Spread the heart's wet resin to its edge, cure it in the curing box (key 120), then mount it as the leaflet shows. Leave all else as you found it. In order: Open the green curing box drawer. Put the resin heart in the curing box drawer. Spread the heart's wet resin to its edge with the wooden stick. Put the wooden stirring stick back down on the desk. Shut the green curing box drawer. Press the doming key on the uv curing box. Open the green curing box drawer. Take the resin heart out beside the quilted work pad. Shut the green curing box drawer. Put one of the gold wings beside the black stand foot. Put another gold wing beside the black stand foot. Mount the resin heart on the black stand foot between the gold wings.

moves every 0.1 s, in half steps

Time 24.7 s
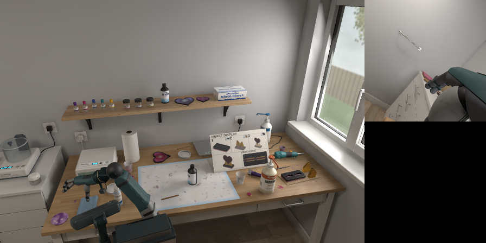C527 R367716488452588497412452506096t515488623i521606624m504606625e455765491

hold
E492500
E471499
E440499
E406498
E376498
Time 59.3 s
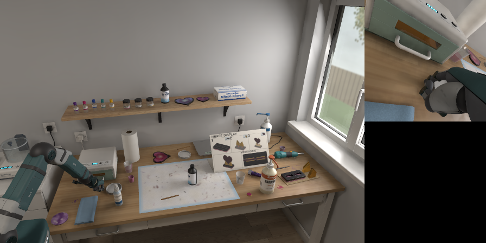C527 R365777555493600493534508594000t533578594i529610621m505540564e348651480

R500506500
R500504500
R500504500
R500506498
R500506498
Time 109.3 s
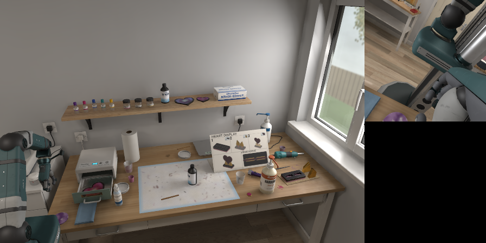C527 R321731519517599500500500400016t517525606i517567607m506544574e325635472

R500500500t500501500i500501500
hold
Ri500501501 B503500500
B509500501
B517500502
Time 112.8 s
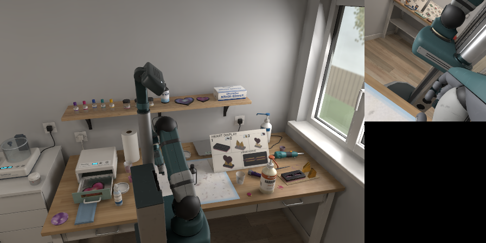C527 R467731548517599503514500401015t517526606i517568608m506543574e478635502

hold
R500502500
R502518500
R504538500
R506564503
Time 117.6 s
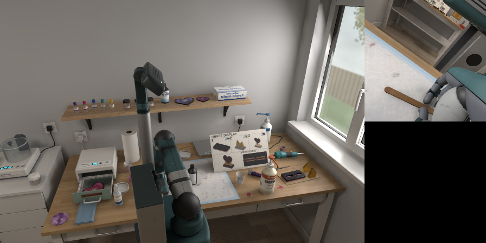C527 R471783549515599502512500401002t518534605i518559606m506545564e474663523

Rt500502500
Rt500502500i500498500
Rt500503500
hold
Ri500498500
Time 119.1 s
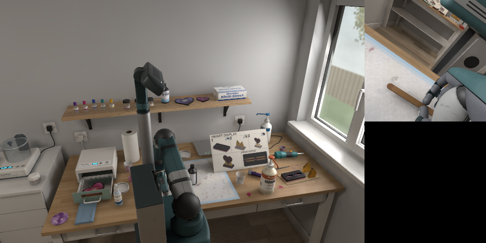C527 R471779549515599502512500401000t518536606i519557607m506545564e474660522

R500470500
R500484500
R500496500
hold
hold
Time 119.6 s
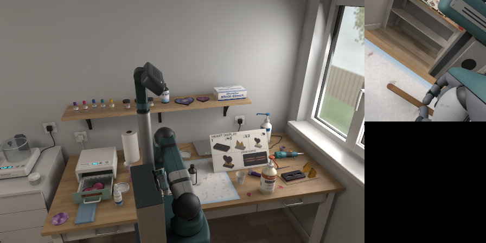C527 R471776549515599502512500401000t518536606i519557607m506545564e475658520

R500480498504502498500
R498458498508506497500
R494428497513512493500
R492408497517516492500
R492396501523522491500
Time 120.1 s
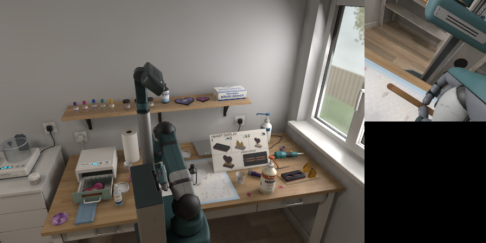C527 R470760549520597511503511401000t518536606i519557607m506545564e476647513

R496396503527528491500
R500410514531536492500
R503430523535542492500
R508452531537546494500
R510468535536548498500
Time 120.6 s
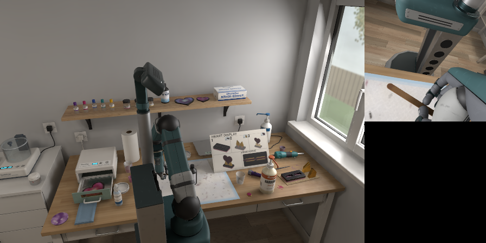C527 R471741555533589530472540413000t518536606i519557607m506545564e481631499

R512478538536548500500
R512482538536548502500
R514484538536548504500
R514484538535550508500
R514484538533550510500
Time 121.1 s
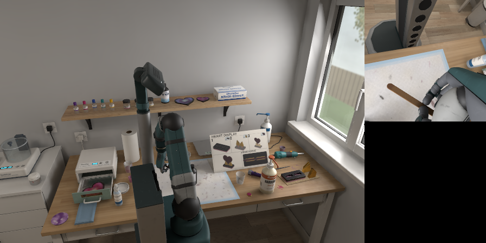C527 R475736565546580539438561450000t518536606i519557607m506545564e485627493

R512482538533548512500
R513482540533548514500
R513482540532548516500
R513482540532548518500
R513482540532548520500
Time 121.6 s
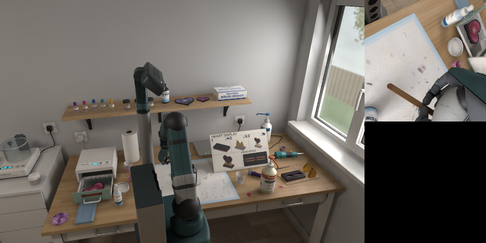C527 R478732576553575539418558499000t518536606i519557607m506545564e489624489

R513482540532546522500
R513482540531544524500
R516482538531544526500
R516482538531544528500
R515482540531542530500
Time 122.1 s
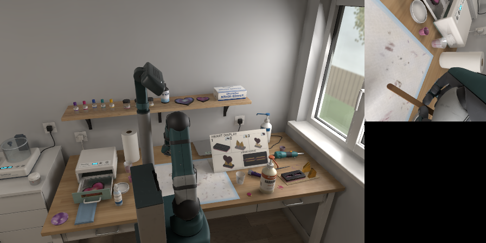C527 R482727586551577538417532546000t518536606i519557607m506545564e492622486

R515482540530540532500
R516482538530538532500
R516482534528534532500
R513486528523524525500
R508492519516516518500
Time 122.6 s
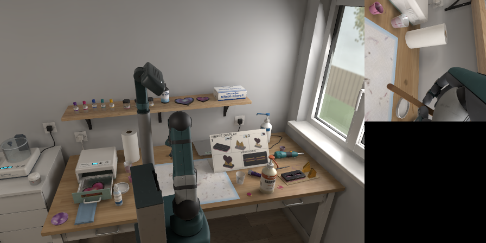C527 R485723595541580543430498571000t518536606i519557607m506545564e494622487

R505496509509508509500
hold
R502500500502500500500
R500500500
hold
hold
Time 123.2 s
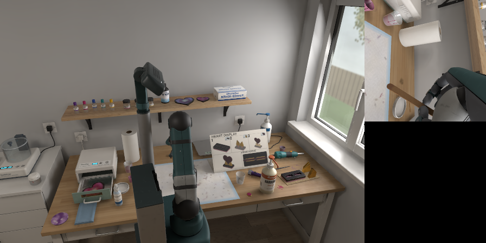C527 R486723596540580544432494573000t518536606i519557607m506545564e494622487

B498500500
B493500499
B488500499
B482500498
B477500497
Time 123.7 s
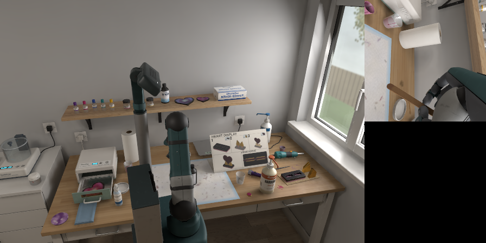C527 R481723594540580544432494573000t518536606i519557607m506545564e487622485

B472500496
B468500496
B463500496
B458500495
B454500494
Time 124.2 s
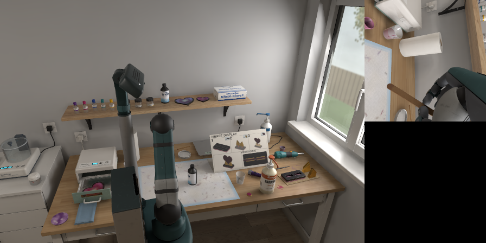C527 R467723590541580544433494574000t518536606i519557607m506545564e474622482

B450500494
B446500494
B441500493
B438501492
B435501492
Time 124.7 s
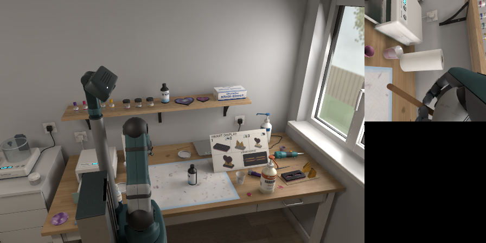C527 R443723584542580543435494576000t518536606i519557607m506545564e447622475

B432501494
B429500494
B427500493
B426501492
B424501490
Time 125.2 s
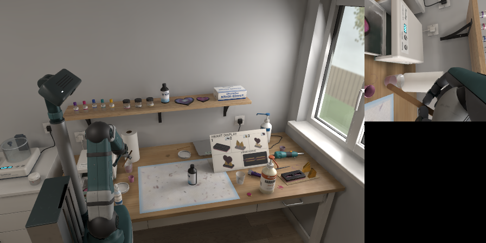C527 R411723576543580542437494577000t518536606i519557607m506545564e412622467

B423501492
B421501493
B420501492
B420501492
B421501492
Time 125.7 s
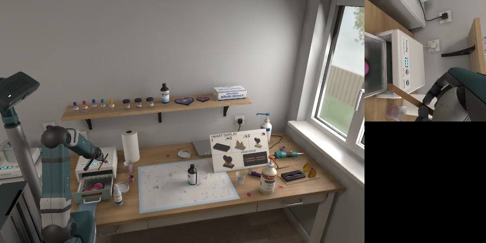C527 R376723568544580540439494579000t518536606i519557607m506545564e374622460

B421500492
B422500492
B423501491
B424501491
B425500493
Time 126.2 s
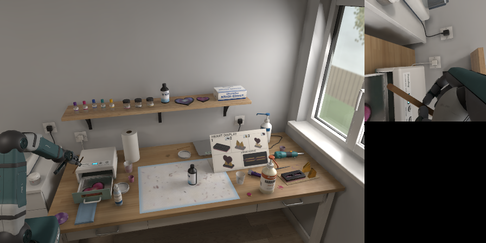C527 R342723562546580539442494581000t518536606i519557607m506545564e336622453

B428500494
B431501491
B434501491
B436500494
B439500495
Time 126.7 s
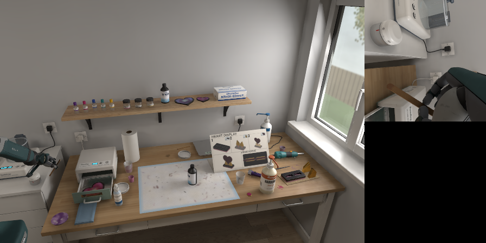C527 R310723557547580538444494582000t518536606i519557607m506545564e302622449

B443500493
B447500493
B451500495
B455500495
B460500495
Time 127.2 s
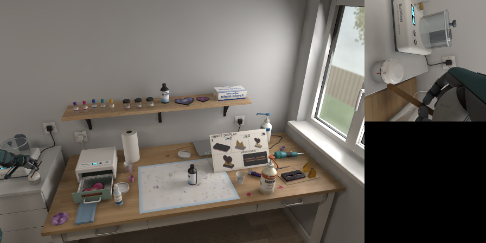C527 R286723554547580537445494584000t518536606i519557607m506545564e276622446

B465500495
B469500496
B474500497
B479500498
B485500498
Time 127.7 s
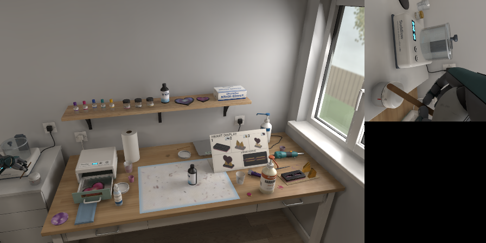C527 R273723553548580536446494584000t518536606i519557607m506545564e261622444

B490500499
B495500499
hold
hold
hold
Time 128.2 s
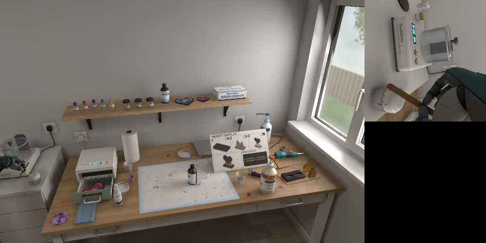C527 R271723552548580536447494584000t518536606i519557607m506545564e258622444

hold
R517496489500504500500
R536492475500508500500
R561486460500512500500
R579482450500516500500
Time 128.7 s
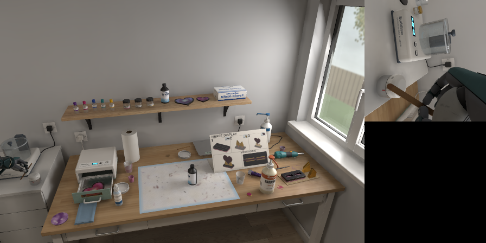C527 R279721547550580533452494588000t518536606i519557607m506545564e260621441

R595484455500520500500
R606490467500522500500
R614498490500522500500
R615504514500520498500
R613510532500518498500
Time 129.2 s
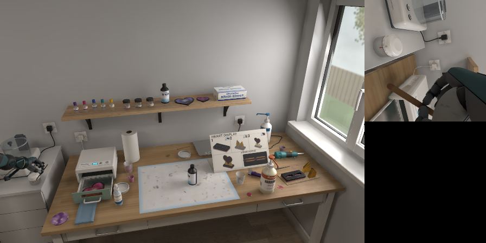C527 R306720543555580524469494595000t518536606i519557607m506545564e266621439

R611512540500516498500
R609512544500516498500
R608514547500514498500
R608514549500512498500
R606514549502512498500t500504498
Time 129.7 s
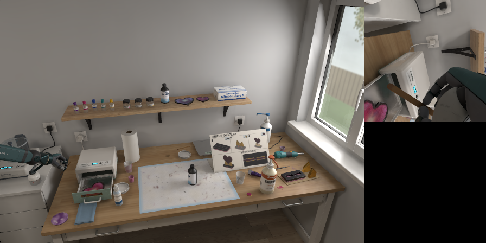C527 R333723555558580516481495598000t518536606i519557607m506545564e277630452

R606514547502512498500
R606516547502510498500
R604522547502510498500
R597532543502510498500
R582554532502508500500
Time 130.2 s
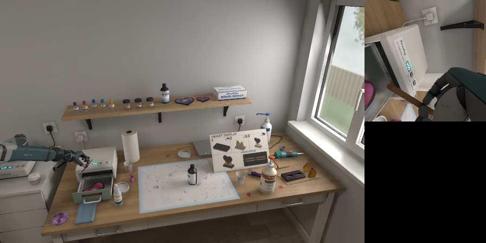C527 R359729566560579511490494599000t518537606i519557607m506545564e290646463

R566572521500506498500
R545568513500504498500
R527550508
R512526503
hold
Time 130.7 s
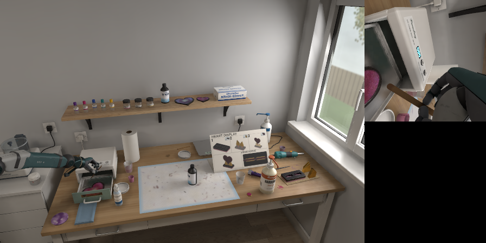C527 R367742568561579509493494600000t518537606i519557607m506545564e297659469

R500502500502500500500
hold
hold
R498520500
R496542500
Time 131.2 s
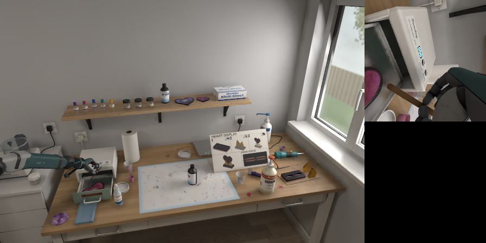C527 R367744568561579509493494600000t518537606i519557607m506545564e297660470

R496564500502502502500
R494574500
R494574500502502502500
R496562500
R498544500
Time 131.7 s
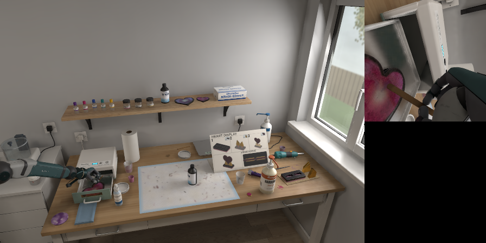C527 R366761569560580510494492600000t518537606i519557607m506545564e299670473

R498526500
R498512500
hold
R500500500
hold
